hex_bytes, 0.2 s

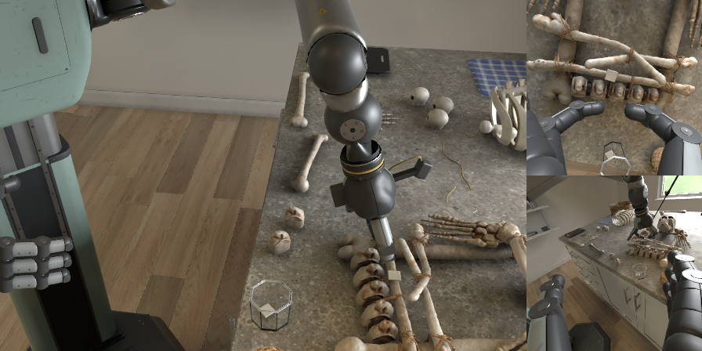R -270 415 472, 75 24 62, 62 10 -78, 126, tips 0 -75 145, 23 74 147, 0 74 147, -23 74 147. L 179 602 623, 26 96 -6, 10 -9 -99, 23, tips 0 21 129, 23 -102 129, 0 -19 131, -23 -102 129. Camera 719, 0 60 80, 100 1 0

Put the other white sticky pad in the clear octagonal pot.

8008007FF8008008000008008008008008008008008008008008008008637ED90B8987FA966D22800800800800800800800800800800800800
